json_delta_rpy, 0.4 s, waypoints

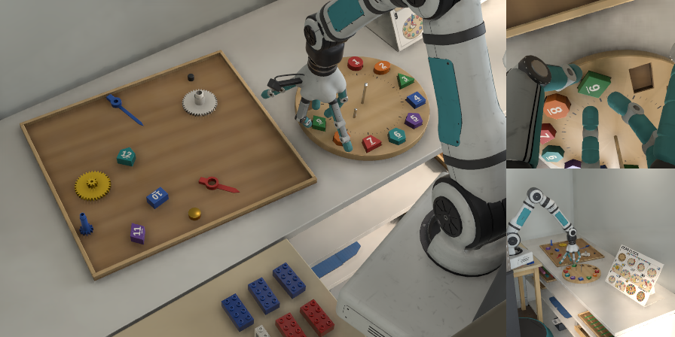R 491 -189 65, 2 -2 -100, -1 -100 2, 38, tips 0 -27 147, 111 -36 131, 16 22 147, -16 22 146, -110 -35 132. Base. Camera -101 772 1316, 38 -48 -79, -77 -64 2

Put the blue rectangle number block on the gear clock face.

{"arm": {"position": {"x": 49.5, "y": 129.0, "z": 16.8}, "rotation": {"roll": 0.6, "pitch": 0.5, "yaw": -2.0}, "thumb": {"thumb_x": 0.0, "thumb_y": 0.1, "thumb_z": 0.0}, "index": {"index_x": 1.2, "index_y": -0.5, "index_z": -1.2}, "middle": {"middle_x": 0.8, "middle_y": -0.1, "middle_z": 0.0}, "ring": {"ring_x": 0.1, "ring_y": -0.5, "ring_z": 0.1}, "little": {"little_x": -4.0, "little_y": -1.1, "little_z": -4.1}}}
